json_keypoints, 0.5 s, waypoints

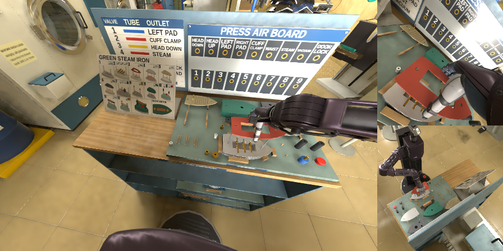R 465 -138 162, 3 1 -100, 100 8 3, 81, tips 13 -14 102, 18 93 103, 4 90 107, -11 89 102, -28 96 79. Base. Head 14 50. Camera 126 17 516, 63 16 -76, 25 -97 0
{"arm": {"points": [461.5, -139.1, 281.7, 414.5, -141.7, 160.3, 514.8, -133.5, 163.1], "thumb": [13.0, -14.2, 101.9], "index": [18.4, 92.9, 102.6], "middle": [3.6, 90.0, 107.2], "ring": [-10.7, 89.2, 102.0], "little": [-27.9, 96.3, 79.5]}, "base": [0.0, 0.0, 0.000], "head": [0.250, 0.868]}

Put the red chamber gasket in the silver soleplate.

{"arm": {"points": [461.4, -139.8, 274.2, 415.5, -142.2, 152.9, 513.4, -134.2, 155.5], "thumb": [12.0, -8.1, 103.9], "index": [18.2, 92.6, 103.0], "middle": [3.4, 87.5, 107.7], "ring": [-10.8, 86.6, 102.7], "little": [-27.9, 96.4, 79.4]}, "base": [0.0, 0.2, 0.000]}
